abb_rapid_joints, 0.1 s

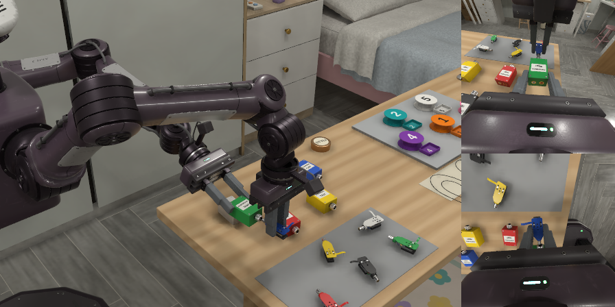R joints -3 135 -11 96 -69 43 6, 392 -525 87, 0 0 -100, -100 -9 0, 19. L joints 96 -15 -97 79 -16 -5 -79, 381 -417 89, 8 -92 -38, -100 -9 0, 39. Torso joints 464. Camera -225 -1129 803, 54 65 -54, 77 -64 0
T_ROB_R: MoveAbsJ [-2.9,135.2,-11.0,95.7,-69.2,43.2,5.7], vmax, fine, tool0;
T_ROB_R: g_MoveTo 18.8;
T_ROB_L: MoveAbsJ [96.5,-14.6,-96.9,78.9,-15.9,-5.2,-79.5], vmax, fine, tool0;
T_ROB_L: g_MoveTo 39.2;
Set_torso [463.9];

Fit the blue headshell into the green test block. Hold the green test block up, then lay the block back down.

T_ROB_R: MoveAbsJ [-2.3,135.0,-11.0,96.3,-69.3,43.1,6.0], vmax, fine, tool0;
T_ROB_R: g_MoveTo 0.2;
T_ROB_L: MoveAbsJ [96.4,-14.5,-96.9,79.0,-15.8,-5.3,-79.5], vmax, fine, tool0;
T_ROB_L: g_MoveTo 0.0;
